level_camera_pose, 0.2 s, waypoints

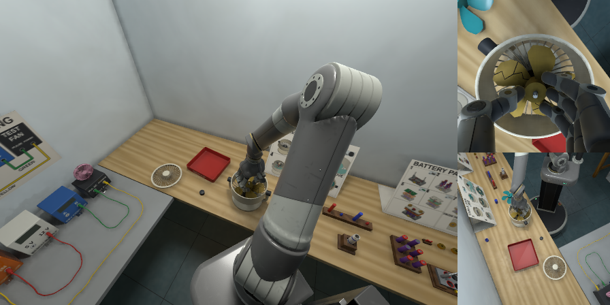R 105 752 515, -2 100 -1, -95 -2 -31, 35, tips 0 -27 174, 30 21 176, 0 31 178, -30 22 176. Base. Head -27 46. Camera 891, 0 72 70, 100 0 0
R526688379498600499405498469035t500500500i500500500m500500500r500500500 B500500500 E500500

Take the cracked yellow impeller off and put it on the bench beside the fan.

R526679379498600499405498469020t500510498i500499500m500488498r500499500
